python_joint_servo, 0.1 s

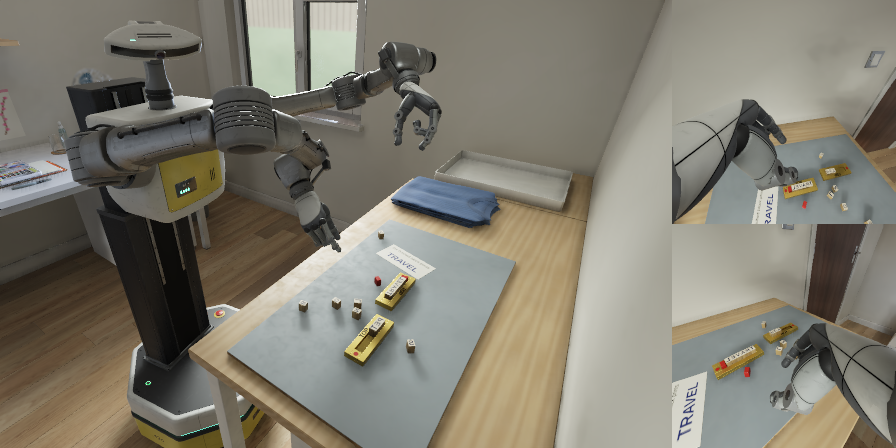R joints 109 21 -99 106 -112 96 6, 551 29 113, 52 21 -83, 39 -92 1, 26, tips 14 21 134, 17 80 135, 7 47 80, -11 44 71. L joints 85 62 -53 81 -80 63 -136, 692 115 375, -8 -58 -81, -99 13 0, 26, tips 14 -21 134, 16 -80 136, 7 -47 80, -11 -43 71. Torso joints 629. Base. Camera 863 -708 622, -34 80 -50, 91 41 2
right.servo_j([1.907, 0.366, -1.721, 1.848, -1.949, 1.684, 0.109])
right.gripper.move(0.026)
right.move_thumb(0.014, 0.021, 0.134)
right.move_index(0.017, 0.080, 0.135)
right.move_middle(0.007, 0.047, 0.080)
right.move_ring(-0.011, 0.044, 0.071)
left.servo_j([1.480, 1.078, -0.922, 1.409, -1.389, 1.097, -2.381])
left.gripper.move(0.026)
left.move_thumb(0.014, -0.021, 0.134)
left.move_index(0.016, -0.080, 0.136)
left.move_middle(0.007, -0.047, 0.080)
left.move_ring(-0.011, -0.043, 0.071)
torso.move(0.629)
base.move(0.000, 0.000, 0.000)

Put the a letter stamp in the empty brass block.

right.servo_j([1.910, 0.267, -1.699, 1.732, -1.967, 1.660, 0.047])
right.move_thumb(0.014, 0.022, 0.134)
left.servo_j([1.479, 1.078, -0.923, 1.410, -1.390, 1.096, -2.380])
left.move_thumb(0.014, -0.022, 0.134)
